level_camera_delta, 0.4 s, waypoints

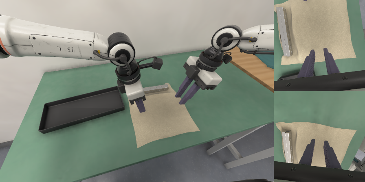R 189 386 308, -22 97 -4, 21 1 -98, 28. L 16 386 270, 22 97 6, 22 1 -97, 28. Base. Camera 452, 0 74 67, 100 0 0

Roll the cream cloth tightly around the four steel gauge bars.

R526506379500499496500 L527506380498500504500 B500500500
